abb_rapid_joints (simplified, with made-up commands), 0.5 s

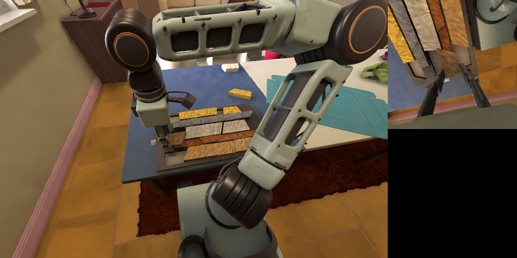R joints -129 -48 -52 127 -37 88 1, 233 171 891, 1 0 -100, -100 1 -1, 46. Torso joints 125. Base. Camera -8 122 1252, 58 -10 -81, -18 -98 0
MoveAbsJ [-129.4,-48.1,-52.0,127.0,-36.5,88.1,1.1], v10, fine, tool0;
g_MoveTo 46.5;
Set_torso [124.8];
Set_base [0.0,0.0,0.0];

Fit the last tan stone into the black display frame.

MoveAbsJ [-129.2,-47.7,-47.8,132.5,-33.3,84.8,6.1], v100, fine, tool0;
g_MoveTo 34.2;
Set_torso [126.2];
